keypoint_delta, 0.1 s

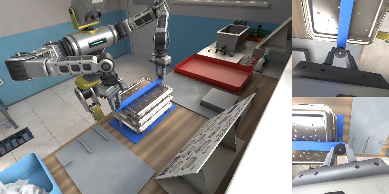R -169 459 551, 0 100 0, -46 0 -89, 32. L 55 458 795, 0 100 0, -65 0 76, 33. Base. Camera 1448, -4 61 79, 100 7 0

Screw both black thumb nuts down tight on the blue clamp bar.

R500500500492500467507500536 L500500500525500502475500498 B500500500
